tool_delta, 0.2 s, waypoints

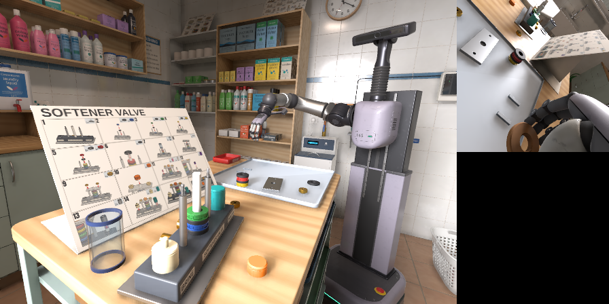R 146 133 1022, 0 100 0, -64 0 -77, 38, tips 13 13 105, 18 63 105, 3 63 105, -11 57 102. Base. Camera 271, 0 19 98, 100 -3 0

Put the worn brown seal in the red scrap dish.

R485501471500500500485t500509499i500494499m500496499r500500500 B500500500
